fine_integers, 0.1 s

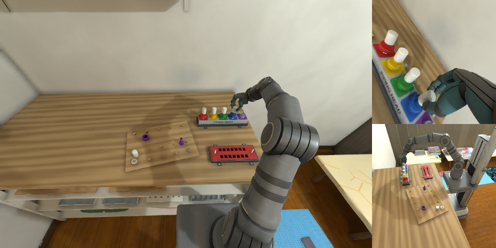R 597 -128 108, 1 3 -100, 95 32 2, 18, tips 13 23 104, 21 55 106, 5 53 106. Base. Camera 21 156 583, 70 -2 -72, -3 -100 0
59670,-12838,10832,-18278,-25449,-527,1828,1272,2308,10446,2054,5505,10575,490,5288,10567,0,0,0

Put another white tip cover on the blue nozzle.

59556,-12758,12302,-18428,-25496,-45,2605,1272,1808,10446,2054,6105,10575,490,5988,10567,11,-7,1
